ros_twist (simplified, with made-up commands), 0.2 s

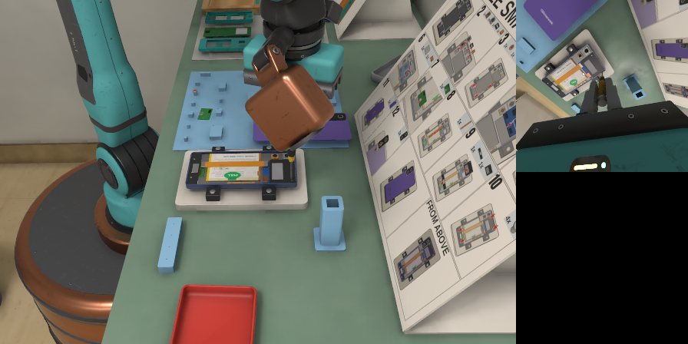R 516 -204 976, 0 -1 -100, 100 0 0, 15. Camera 679 -702 1364, -30 69 -66, 93 37 -3

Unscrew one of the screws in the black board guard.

twist: {linear: {x: -0.004, y: -0.003, z: -0.001}, angular: {x: -0.01, y: -0.02, z: 2.06}}
gripper: {position: 0.000}
